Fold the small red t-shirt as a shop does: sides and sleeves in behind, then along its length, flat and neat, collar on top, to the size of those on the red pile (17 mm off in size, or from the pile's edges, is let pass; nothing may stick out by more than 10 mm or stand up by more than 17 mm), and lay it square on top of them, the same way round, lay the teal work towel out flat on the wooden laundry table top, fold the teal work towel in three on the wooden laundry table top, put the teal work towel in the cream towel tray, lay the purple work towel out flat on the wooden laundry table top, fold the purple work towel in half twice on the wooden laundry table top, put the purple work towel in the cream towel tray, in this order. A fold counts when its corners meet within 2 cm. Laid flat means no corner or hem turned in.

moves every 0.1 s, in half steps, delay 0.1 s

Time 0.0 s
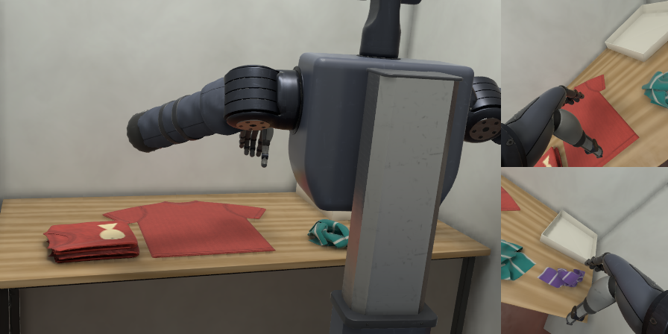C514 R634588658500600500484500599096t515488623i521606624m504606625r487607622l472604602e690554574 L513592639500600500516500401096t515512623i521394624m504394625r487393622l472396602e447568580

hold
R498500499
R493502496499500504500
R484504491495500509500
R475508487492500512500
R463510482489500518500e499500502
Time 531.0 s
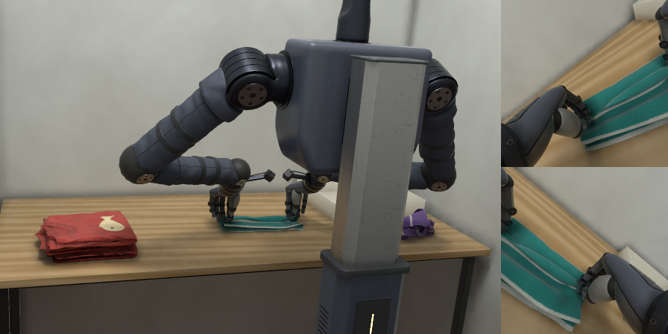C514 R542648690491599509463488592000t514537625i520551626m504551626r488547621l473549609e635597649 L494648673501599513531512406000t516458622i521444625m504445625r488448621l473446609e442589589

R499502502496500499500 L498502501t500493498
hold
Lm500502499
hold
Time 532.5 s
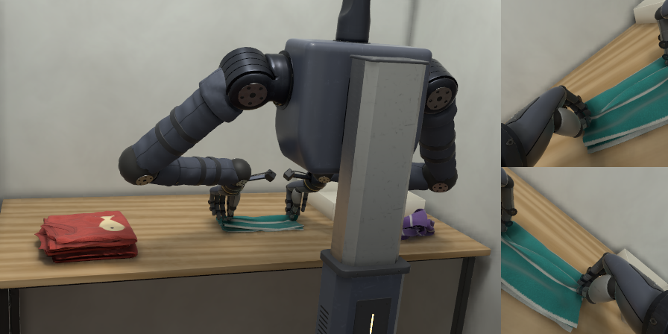C514 R542646689488598515463482591000t514537625i520551626m504551626r488547621l473549609e637598646 L494646672499598519531518407000t516457622i521443625m504445624r488449621l473446609e442589586

R503486490515500506500e513502489 L503486488513500506500
R504488486513500506500 L503486488515500506500
R506490487513500506500 L506492487515500504500
R506496485515500506500 L506498485514500504500
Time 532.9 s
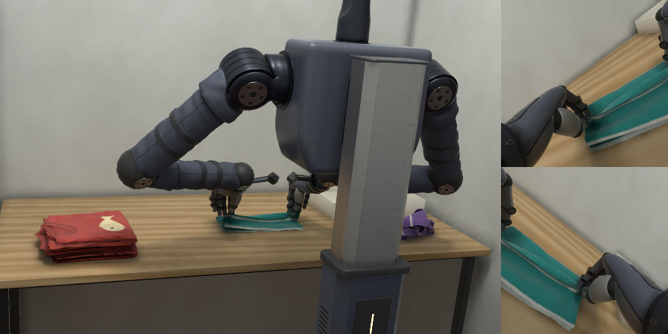C514 R542643687484596525464471589000t514537625i520551626m504551626r488547621l473549609e640598644 L495643670495595530530530409000t516457622i521443625m504445624r488449621l473446609e442591582

R504502485515500506500 L506504485514500504500
R504508485513500506500 L504508485513500506500e504506485
R504512485511500505500 L504514485511500505500e506506487
R504512485510500503500 L506514487510500503500e506508487
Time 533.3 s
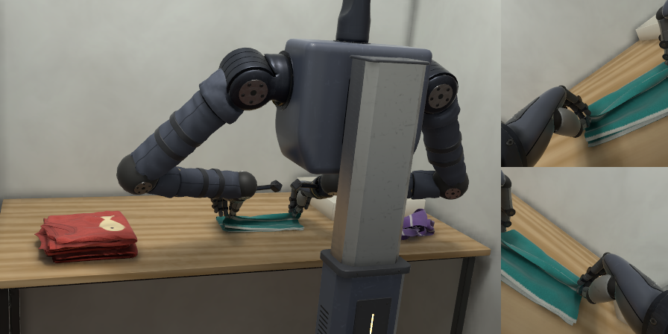C514 R543643684480591535466459585000t514537625i520551626m504551626r488547621l473549609e642600637 L496643667492591540528541413000t516457622i521443625m504445624r488449621l473446609e443593578

R506512487508500502500 L506514487508500502500
R505512489 L506512487
R503512488 L505512489
R503510490502500501500 L502510492
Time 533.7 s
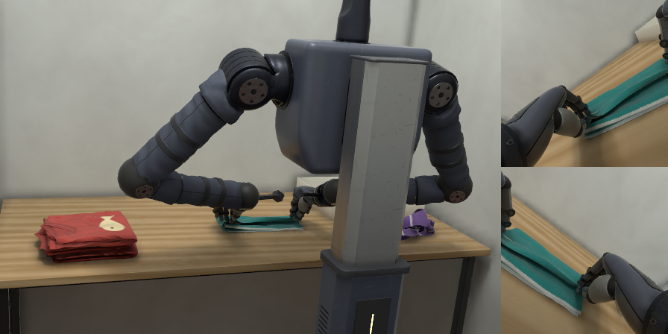C514 R544645682478589540466455583000t514537625i520551626m504551626r488547621l473549609e643601635 L497646664491589544528545415000t516457622i521443625m504445624r488449621l473446609e444594576

R502506494 L502508494502500501500
R501504496 L501504496
L501502498
hold
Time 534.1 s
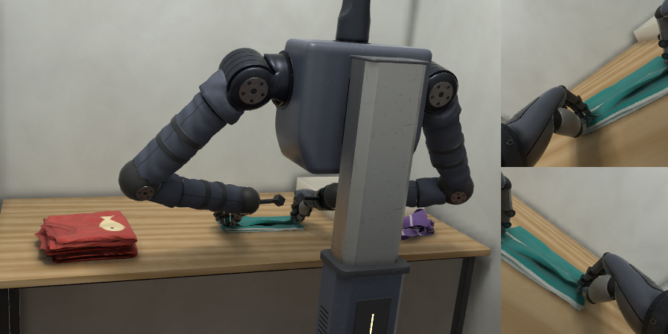C514 R545647680478589540466454582000t514537625i520551626m504551626r488547621l473549609e643601634 L497647663491589545527546416000t516457622i521443625m504445624r488449621l473446609e444595575

hold
R501500498491502495500 L499498502492500498500
R501498498484502491500t502513496i500495498m500499498r499503501l499503501 L499494504486500496500t500497499i499504499m500500499r500497500l500498500
R501496498481502493500t501502498i501505500m500506499r499509501l499507501 L499492504485500496500t500505501i500498500m500495501r500491501l499492501
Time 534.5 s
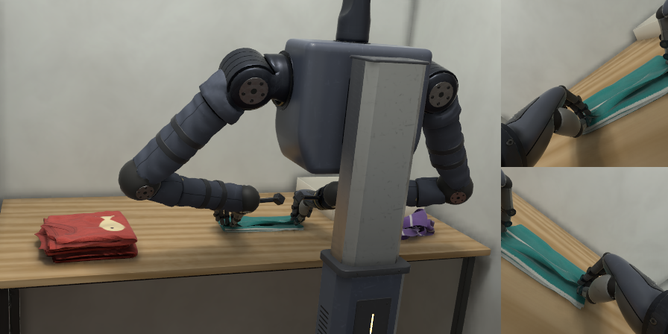C514 R545647680481592535466461585000t514537625i520551626m504552626r488548621l473549609e643601635 L497647663492591541528541413000t516457622i521443625m504445624r488449621l473446609e444594576

R502496501481500493500t501493499i501513500m500512499r500513500l499516501 L501494504486500496500t499512502i500493500m500491501r500491500l500490500
R502496499483500493500t500490499i500513499m501512500r500516501l500513500 L501498504486500496500t500513502i500492500m500492501r500491500
R501498498485500494500i500511499r501509500 L499498504486500496500r500493500l501493500
R501500498485500494500i500504500r500506500l501505499e492492521 L499498504485500496500m500498500l500496500
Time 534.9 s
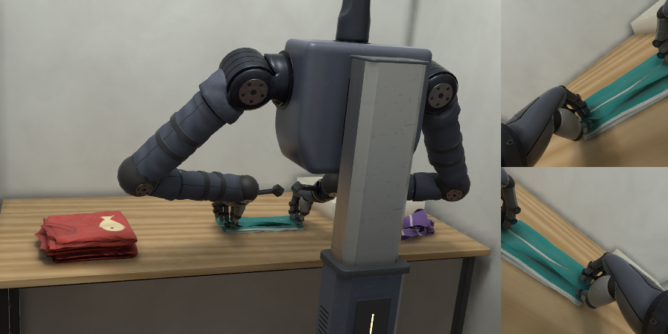C514 R545647679486596523465473590020t515529624i521565625m504565625r487564622l472564610e642600638 L497647664494595531529531410018t515469624i521436625m504436625r487437622l473436609e443593578

R501500498485500494500m500501500 L499498502487500494500
R500498500487500494500 L499498504491500495500
R498500499489500495500t500500501l500501500 L499500504492500498500
R500500500493500496500 L499502502492500498500
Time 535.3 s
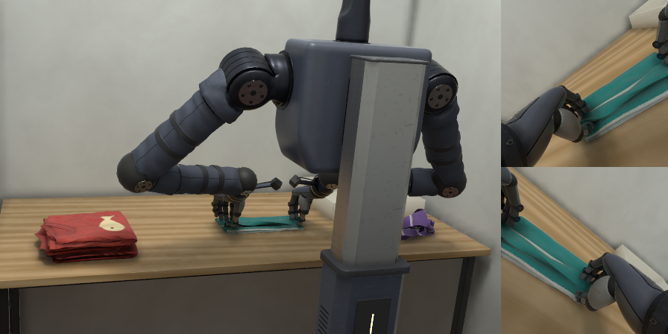C514 R545647679489598515464483592023t515528624i521566626m504566625r487566622l473567609e641599641 L497646664497597524530524408020t515471624i521435625m504435625r487435622l472433609e442592580

R500502500494502498500 L499502502490500497500
R500504500496502499500 L497504503488500497500
R500506500496500499500 L499506504488500497500
L499504502492500498500
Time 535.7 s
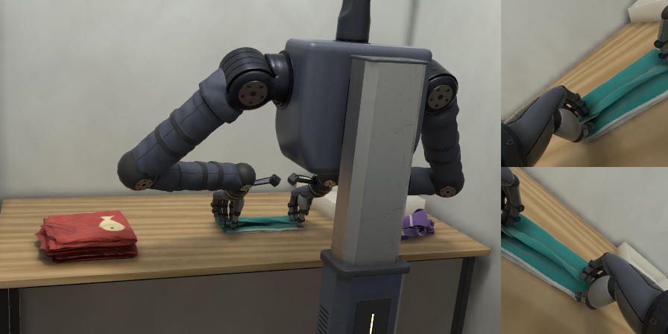C514 R545648678491599510464487592022t515528625i521566626m504566625r487566622l473568609e639599642 L497648664499599515530515406021t515471624i521435625m504435625r487435622l472433609e442591583

hold
hold
R501498498510500503500t500498500i500502500m500502500r500502500l500503500 L500500500492500498500e497492512
R501498498517502505500t500495500i500505500m500505500r500505500l500506500 L500500500486500496500e495490519
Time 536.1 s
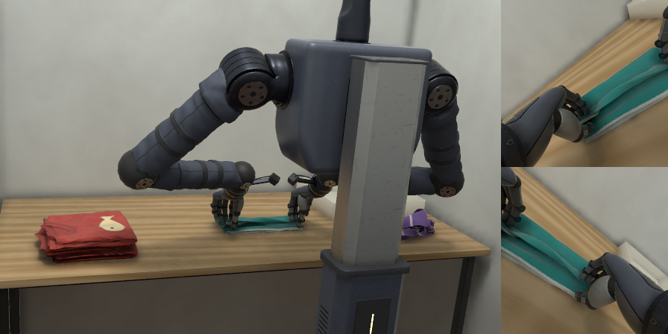C514 R545647678490599512464485592023t515528625i521566626m504566625r487567622l473568609e640599641 L497648664500599512531511406021t515471624i521435625m504435625r487435622l472433609e442590584

R498498499515502504500 L500498500486500496500
L501500498488500497500
R497500503
R497502503496502499500 L499502498
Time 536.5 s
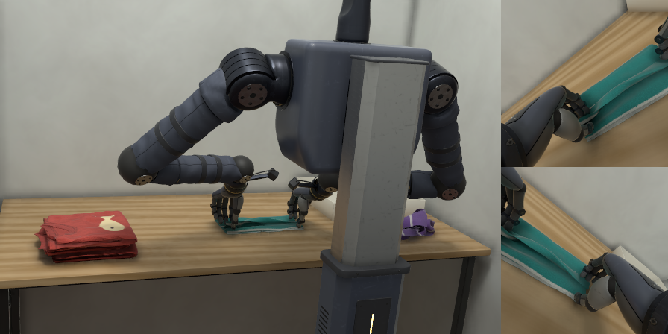C514 R545647679489598519465478591032t515523625i521570626m504570625r487571622l472573609e640600640 L497648664503600504531503405021t515471624i521435625m504435625r487435622l472433609e441589587

R496502505494502498500 L499504496
R497502503492500498500 L501504496
R499504504491500495500 L501504496
R499504504489500495500 L501504496502500501500
